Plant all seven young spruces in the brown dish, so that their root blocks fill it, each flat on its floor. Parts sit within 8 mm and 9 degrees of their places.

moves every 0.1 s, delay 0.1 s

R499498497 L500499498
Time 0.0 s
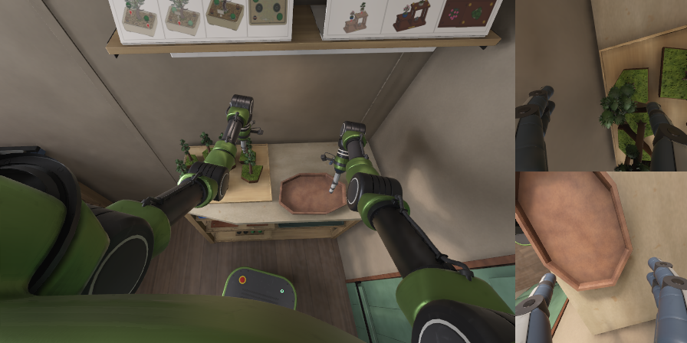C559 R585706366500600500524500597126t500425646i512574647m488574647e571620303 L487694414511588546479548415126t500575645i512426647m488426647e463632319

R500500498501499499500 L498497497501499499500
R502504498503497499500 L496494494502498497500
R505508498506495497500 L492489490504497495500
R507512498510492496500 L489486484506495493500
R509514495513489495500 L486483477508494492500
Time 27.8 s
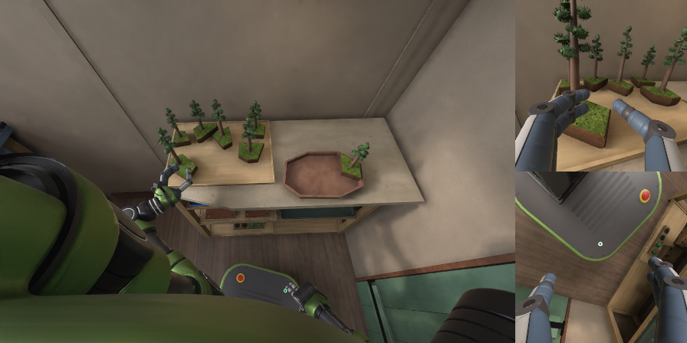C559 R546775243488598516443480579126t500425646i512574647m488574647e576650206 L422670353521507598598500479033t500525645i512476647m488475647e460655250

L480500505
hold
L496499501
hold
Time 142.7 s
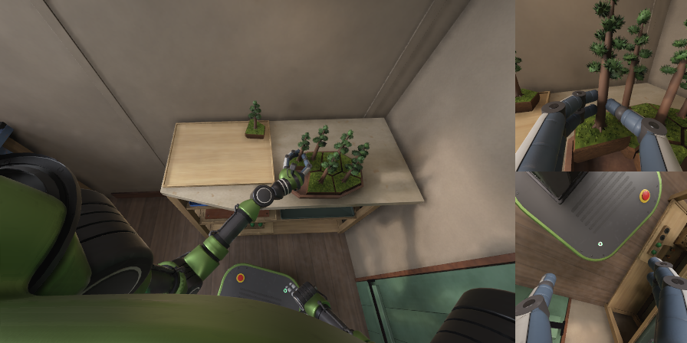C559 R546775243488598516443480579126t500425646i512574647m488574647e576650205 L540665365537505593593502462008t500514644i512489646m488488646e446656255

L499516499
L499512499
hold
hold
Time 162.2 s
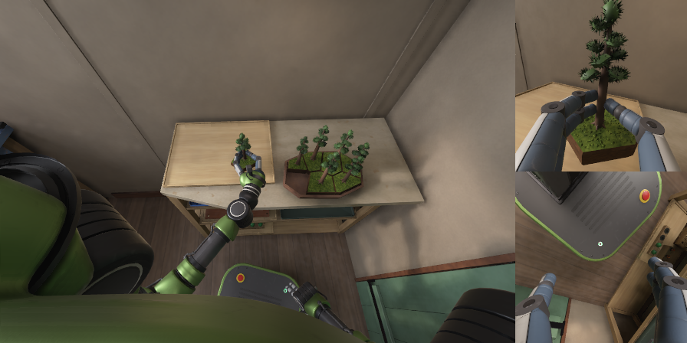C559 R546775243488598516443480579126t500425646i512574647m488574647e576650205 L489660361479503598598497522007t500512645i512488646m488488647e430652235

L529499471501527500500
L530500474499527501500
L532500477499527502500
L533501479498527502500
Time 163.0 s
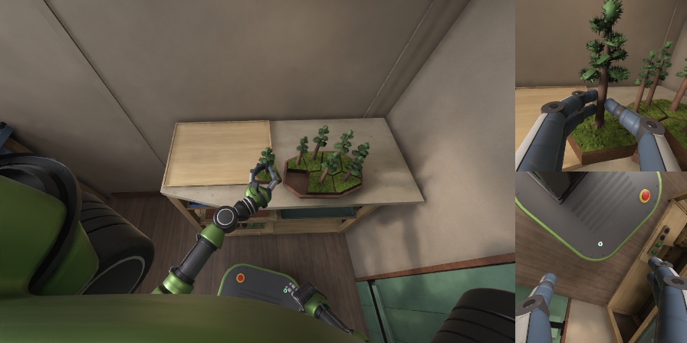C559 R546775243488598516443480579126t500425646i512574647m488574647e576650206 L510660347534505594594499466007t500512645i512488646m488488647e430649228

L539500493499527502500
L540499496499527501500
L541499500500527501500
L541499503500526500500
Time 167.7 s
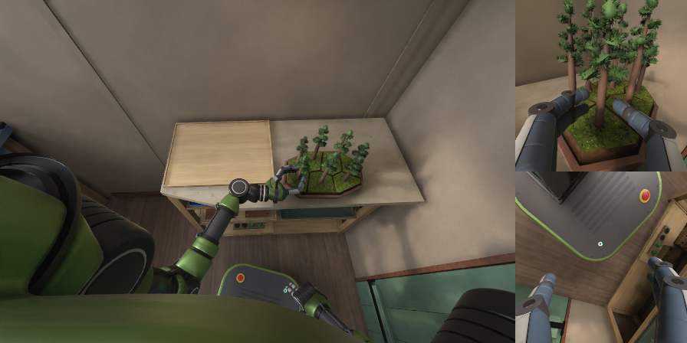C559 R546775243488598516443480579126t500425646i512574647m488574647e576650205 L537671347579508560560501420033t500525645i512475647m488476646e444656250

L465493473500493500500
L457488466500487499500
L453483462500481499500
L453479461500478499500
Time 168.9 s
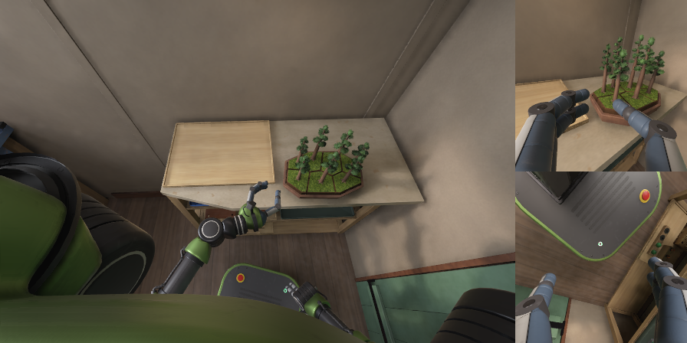C559 R546775244488598516443480579126t500425646i512574647m488574647e576650206 L510660327554508584584501446033t500525645i512475647m488476646e425642215

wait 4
L500501501
hold
hold
hold
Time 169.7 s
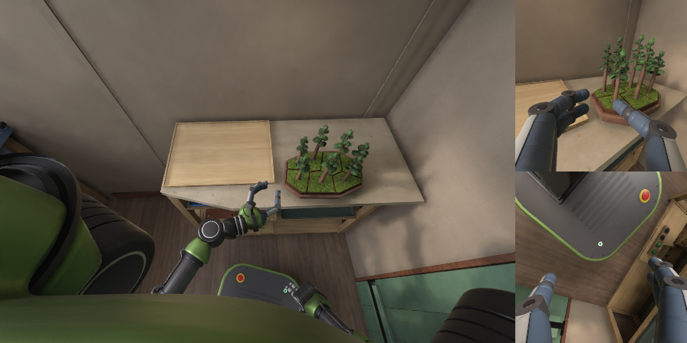C559 R546775244488598516443480579126t500425646i512574647m488574647e576650206 L510661327554508584584501446033t500525645i512475647m488476646e425642215

hold
hold
hold
hold
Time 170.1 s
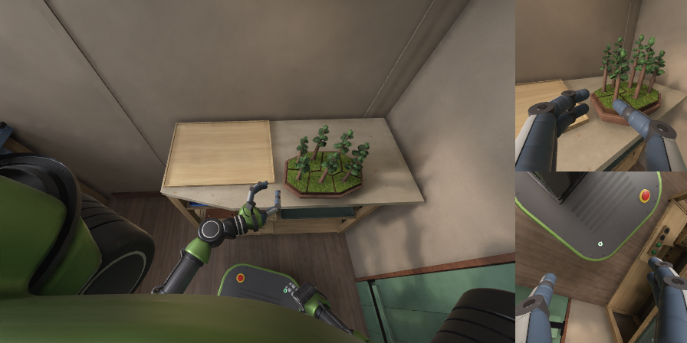C559 R546775244488598516443480579126t500425646i512574647m488574647e576650206 L510661327554508584584501446033t500525645i512475647m488476646e425642215

hold
hold
hold
hold
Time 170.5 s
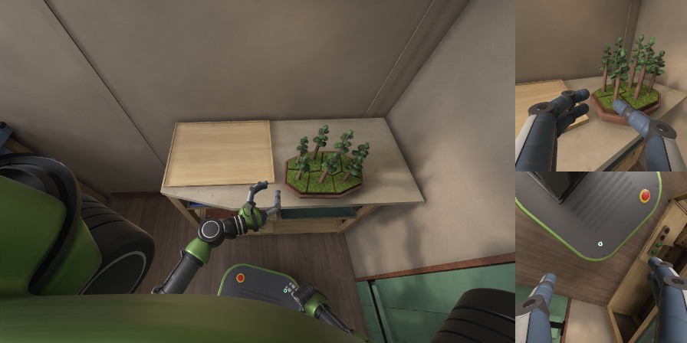C559 R546775244488598516443480579126t500425646i512574647m488574647e576650206 L510661327554508584584501446033t500525645i512475647m488476646e425642215

done
